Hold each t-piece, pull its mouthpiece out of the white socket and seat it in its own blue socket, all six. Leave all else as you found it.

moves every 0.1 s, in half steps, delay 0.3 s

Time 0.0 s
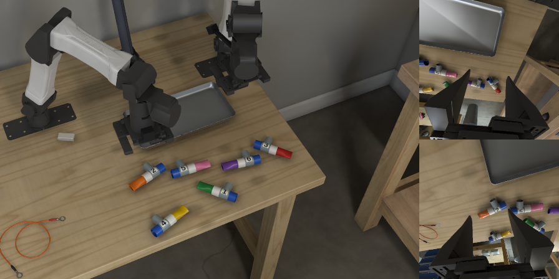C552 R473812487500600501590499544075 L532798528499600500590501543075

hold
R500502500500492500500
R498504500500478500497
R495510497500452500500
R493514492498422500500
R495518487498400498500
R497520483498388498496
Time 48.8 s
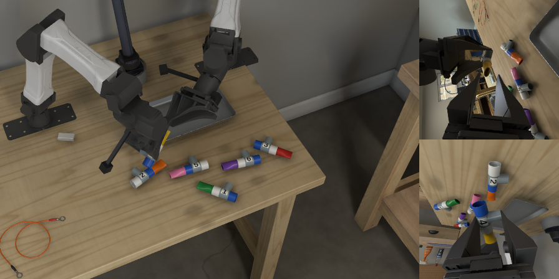C552 R482814477534588534415514550045 L491801495452538421534591523035

L492502488
hold
hold
hold
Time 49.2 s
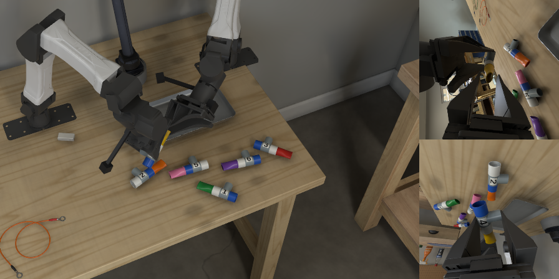C552 R482814477534588534415514550045 L488803489451536421536591520035

L498498498498500500466
hold
hold
hold
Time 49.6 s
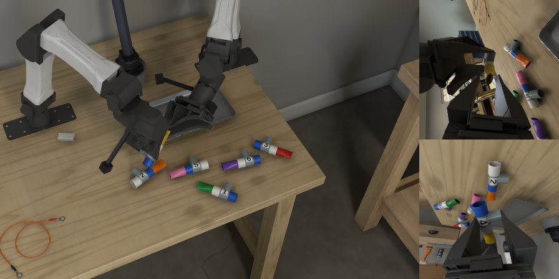C552 R482814477534588534415514550045 L488803489451536421536591520021

R497500495498500500500
R491506484491502504500 L498496502500500502500
R484510470486502509500 L495494503501502504500
R477512456481504514500 L495492505504502509500
R469514446476506517500 L492492509509500516500
R462516437473508521500 L489492514513498525500
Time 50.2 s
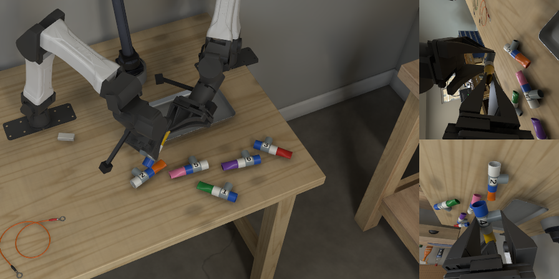C552 R482815477534588533415514550045 L488803489451537421536591520012

R459518434471508520500 L490490516518496532500
R459518432 L492488517519494537500
R461516434469508522500 L492488519520496539500
R477508454474506517500 L495488515519494537500
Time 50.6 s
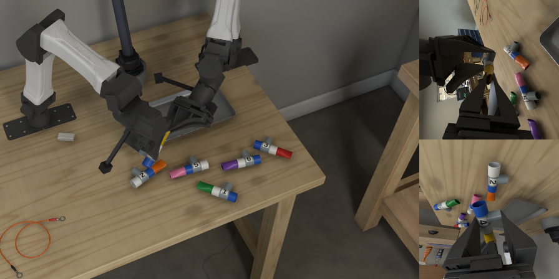C552 R481815476533588533415513551045 L488803489451536421529592525012

R489504475 L499488512518492532500
L502488509517490528500
R497504493500500500500 L503492507511492523500
R499502496 L501494504505496513500
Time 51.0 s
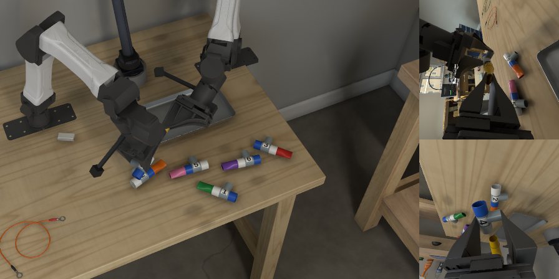C552 R476817468526594521415512552045 L487801492448535422507593537012

hold
hold
hold
R495500503505514503500
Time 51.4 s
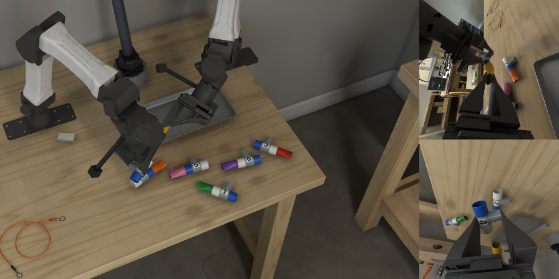C552 R475817467525595518416512552045 L488800493447534422492589545012

R489500506513532507500
R481500512524562511500
R475498519535588516500
R476498528542608521500
R479498532548616525500
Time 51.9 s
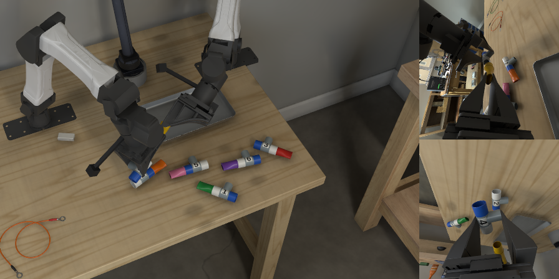C552 R474817467525595519420509560045 L488800493447534422492589545012

R489498534549618527500
R499498533551618529500
R508498530553618532500
R517498526554616534500
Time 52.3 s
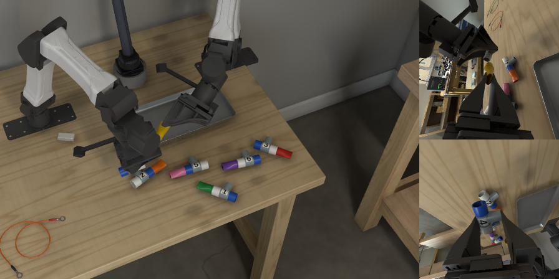C552 R470817471527593526471482594045 L488800493447534422492589545012

R525496518556616534500
R531494509558614537500
R537494500558612537500
R541496492559610539500
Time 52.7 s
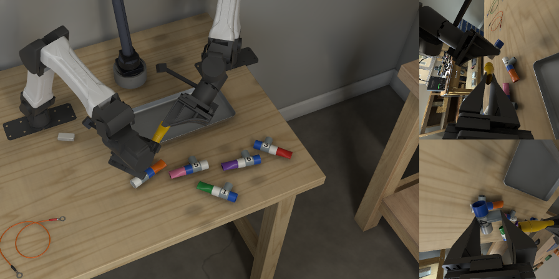C552 R470817477532589533547455576045 L488800493447534422492589545012

R541498482559606539500 L498496498
R536500477557598539500 L497496495
R527500477545576530500 L495498493
R519498479532552521500 L496500491
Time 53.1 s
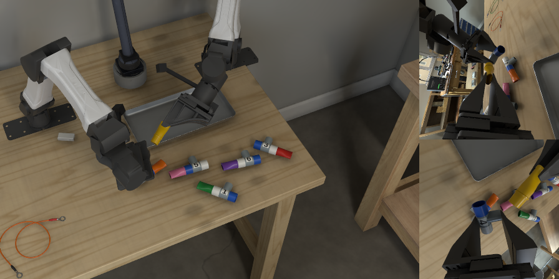C552 R476816477538584540590457506045 L488800493447534422492589545012

R511498486518528510500 L495502493
L495500495
hold
R502500500
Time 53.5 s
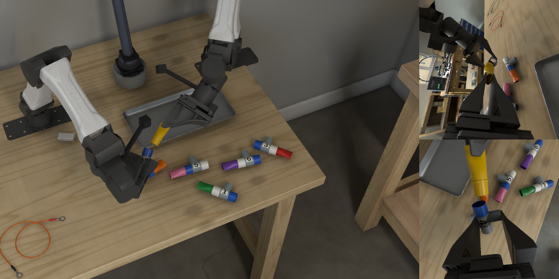C552 R481816473542579544585482450045 L487801492447534422492589545012

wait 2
L494498491
L489498485
L487500483
L489500483
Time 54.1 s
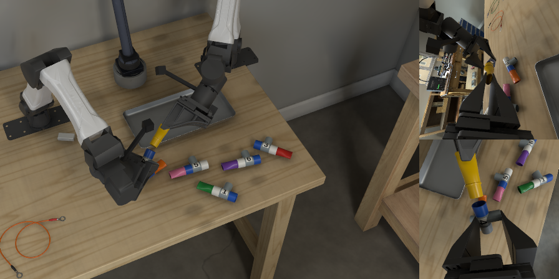C552 R482816472543579544583486445045 L487801492447534422492589545012

L494508489
L501514496
L503520503
L505526507
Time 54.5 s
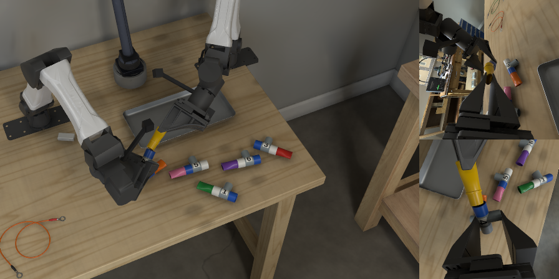C552 R482816472543579544583486445045 L485802489447534423492589545012

R502496502497502503500 L502522502
R502492500490504508500 L498512498
R500490498483506513500 L495502493
R500488498479506514500 L493496492
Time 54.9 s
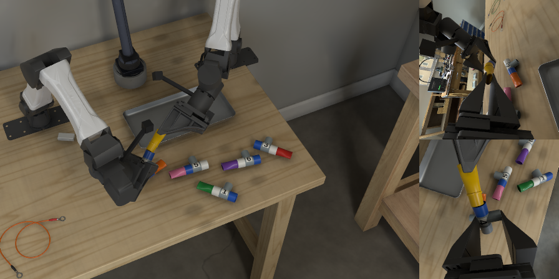C552 R482816472542579543583485446045 L485804489447532422491590543012

R500492498483506513500 L493496492
R502492500488506508500 L493494492
R503494503495504503500
R505494503
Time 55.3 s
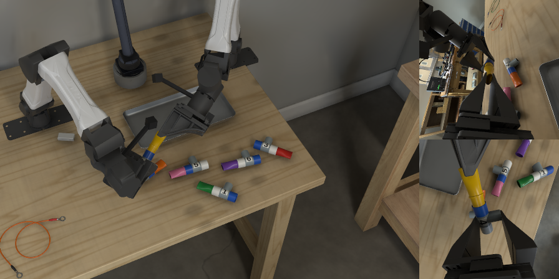C552 R481815471537587534583486445045 L485804488447533422491590544012

hold
hold
R518474528512500490500 L498500491500496500500
R530454551522498482500 L499506484500494498500
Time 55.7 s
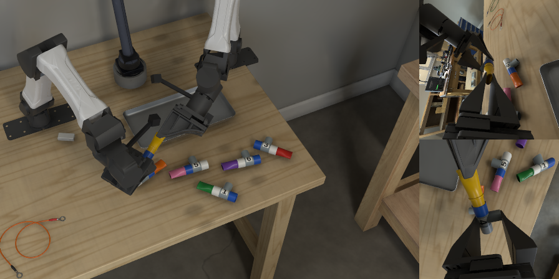C552 R480815471533590528582487445045 L484804487447534422492589545012

R538436570534498475500 L502510480499492494500
R543424579545498471500 L505512478496494489500
R545416587554498467500 L507512479487498475500
R543412587559500465500 L509510479478502460500
R542412589563502462500 L510510480472508451500
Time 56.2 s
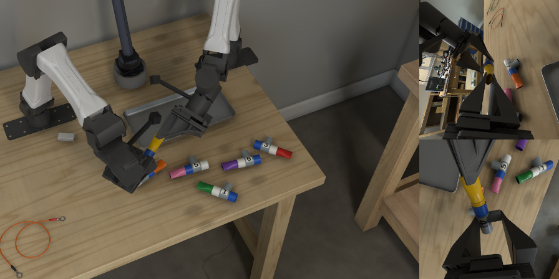C552 R481814472533590528583486446045 L484805486448535422492589545012

R543412587565502463500 L512508482469510446500
R542412589563502464500 L512506482468510448500
R542410591560502470500 L510502484472506457500
R540410592555502473500 L510504484489494485500
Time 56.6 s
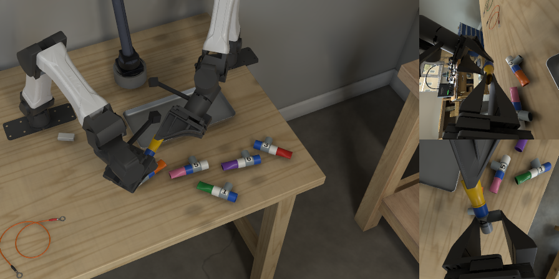C552 R482814473534590528584485447045 L483805485448535422510593535012

R536416590550502476500 L510504484508482512500
R525440565539504480500 L506500489510484519500
R513468535528504485500 L503494495507490514500
R499494504511506494500 L500492500503498507500
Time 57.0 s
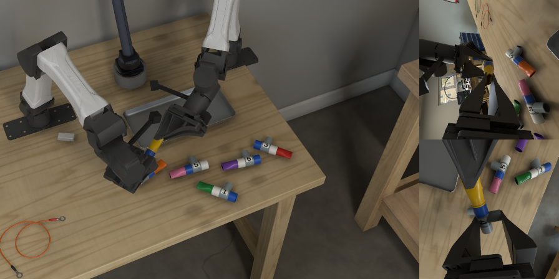C552 R482814473533590527584485448045 L483806485448535422531593521012

R489510477495506503500 L497488505501502506500
R487512475492506507500 L497490505
R490510481
R497504493498502502500 L500494502
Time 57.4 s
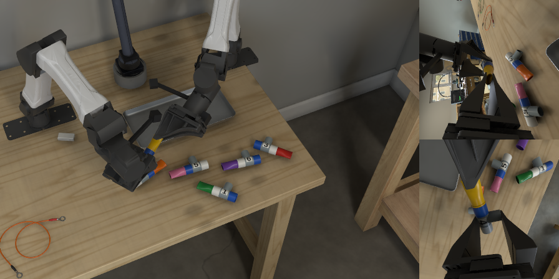C552 R481814472532591525584485447045 L483805486447535423523594527012

R502498502502502498500 L500496500502498502500
R503498505504500499500
L500494498
hold
R502498500500502498500
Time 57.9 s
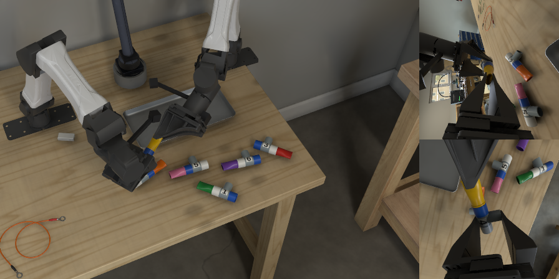C552 R480814472533591526583486446045 L483805486447535423523594527012

hold
hold
L500494498498498502523
hold
hold
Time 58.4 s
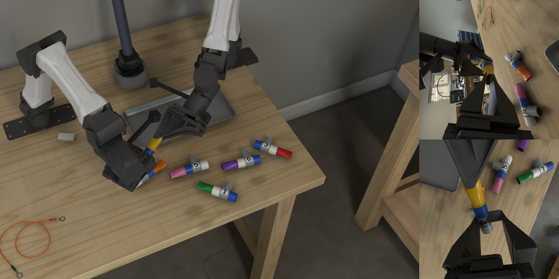C552 R480814472533591526583486446045 L483805486447535423522594527012

L500496498500500502500
L502496500
L507492508
R502498500500498500500 L515488517498500500500
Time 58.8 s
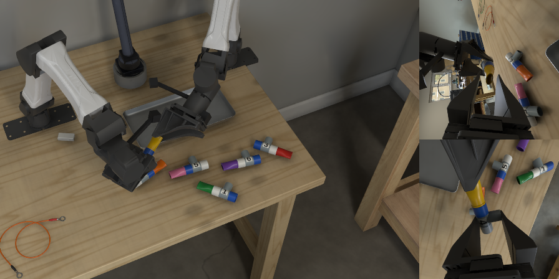C552 R480814472533591526583486446045 L483805486447535422522594527035

R502502500495486497500 L526484532497498493500
R502506498487468493500 L536480544495498485500
R501514494476438489500 L536484544496500481500
R498518489464410486500 L529490537496500481500
R496522483459390483500 L519498525
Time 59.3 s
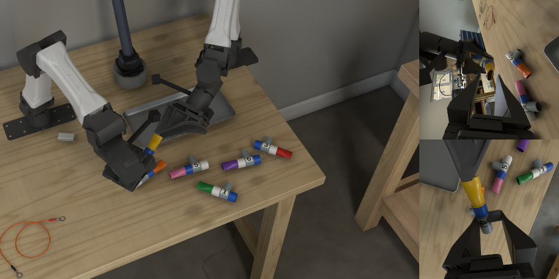C552 R481814472533591526584485449045 L486802489448534422523594526035

R495524474459380483500
R497524467460378485500
R501524459460376485500 L502502500
R506526452462374486500
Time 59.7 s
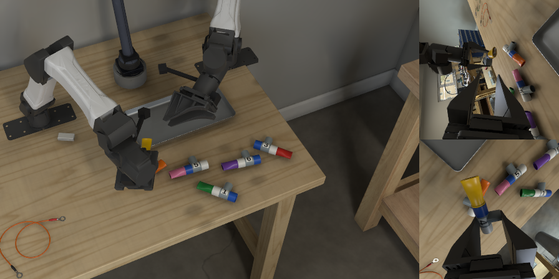C552 R481817470527593523595470510045 L491800496452537421533592523035

R511526447464374488500
R518526443465372491500
R525522442467372493500
R534522444471372494500
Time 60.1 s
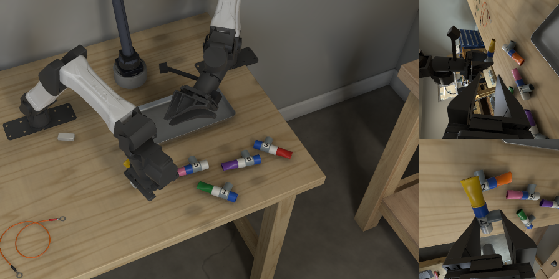C552 R481822462520596518553474581045 L491800496452537421533592523035

R542524448472376496500
R546530459478388497500
R541538470484410501500
R530546482491440502500
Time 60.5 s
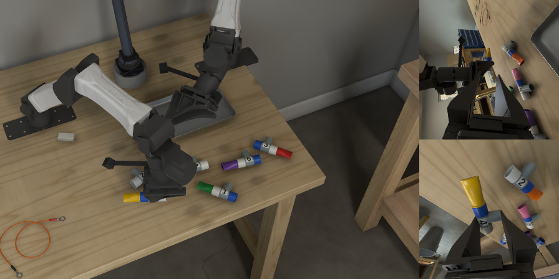C552 R485825453514598512485490598045 L491800496452537421533592523035

R519550490497468503500
R507540495499486504500
R501526496
R498514498
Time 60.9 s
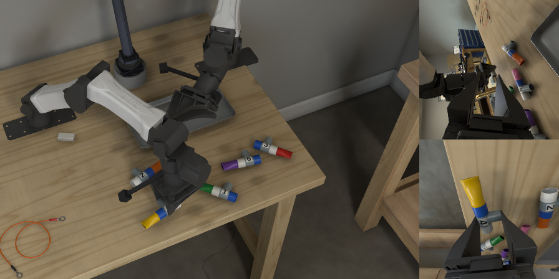C552 R493832446509599508431500573045 L491800496452537421533592523035

R500508498
hold
hold
R500502498500500500519
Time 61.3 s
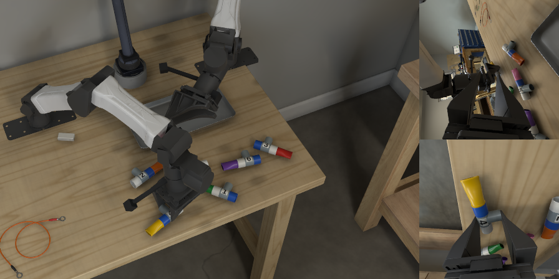C552 R493837446507599508427499569045 L491800496452537421533592523035

hold
hold
hold
R500500500
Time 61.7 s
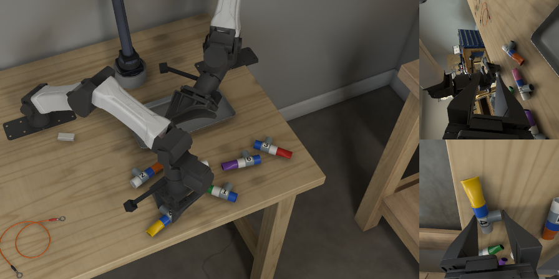C552 R494837446507599509427499569064 L491800496452537421533592523035

R500488500498500500500
R500472500497500497500
R499448504495510493500
R498428508495524487495 L502502498499500496500
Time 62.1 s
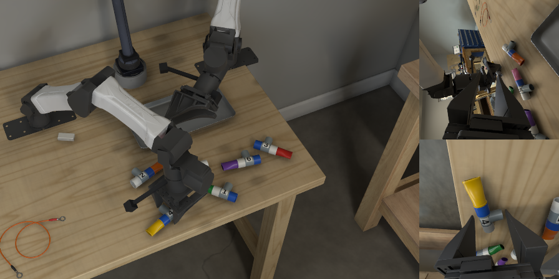C552 R494837446507599508427500569064 L491800496452537421533592523035

R495422523498548479500 L506506489497504483500
R494422540502570472496 L513510476495510466505
R491424551510586463500 L524518456493522437500
R491428561517592461496 L535526440490536412504
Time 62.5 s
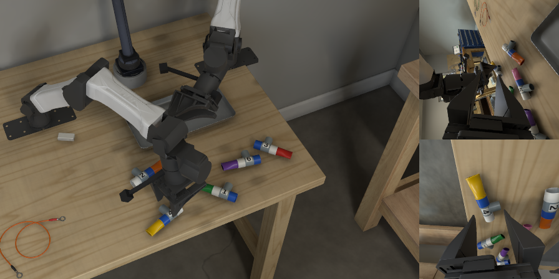C552 R494828447514599505434506575059 L491800496452537420534591523035

R489436571525592458500 L551532435490550396500
R486444577532590456496 L562534438492562392505
R486450587539586453500 L572534442496570393500
R485452591545584452496 L578534443500578396504
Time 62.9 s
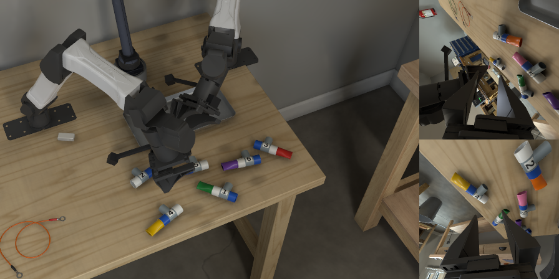C552 R492814456537593497485509598051 L496803487458552425571570508043

R478456593551580452500 L579536447504586403500
R488448602555568442497 L583546456512588406503
R487450601560562439500 L581544466516594414500
R475462597565560444496 L575530465517602422504
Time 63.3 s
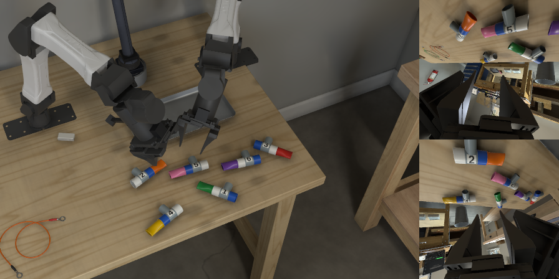C552 R487807470556582489543483589043 L507807475468572439593510464052

R470472592569554447500 L566526467519606432500
R468480583568546451500 L557526471523610439504
R472488564555532463500 L544528477527608451500
R478490544540520476500 L534530483529600461500
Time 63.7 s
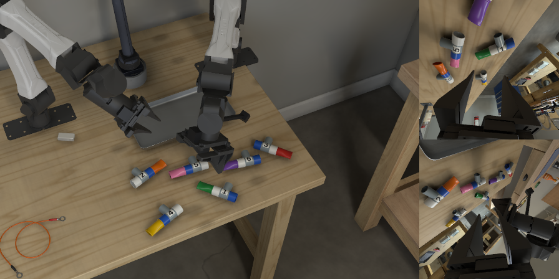C552 R483798491581557488556430545036 L523815466484592465540473412060

R489494524521510486500 L524532491524576474500
L517534497520552484500
L508526502512526492500
L504518501
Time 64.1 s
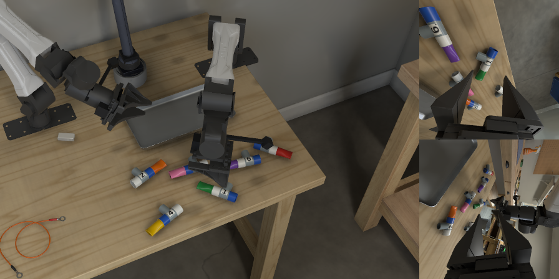C552 R479796499588545489546413516036 L529819463493599485480484403064

hold
L502506500502502498500
hold
hold
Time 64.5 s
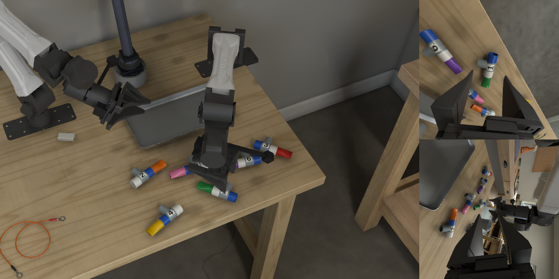C552 R479796500589544489545412514036 L530823463495600492464491407064

L503512503
L503524503502502498500
L505538503503502497500
L506546499
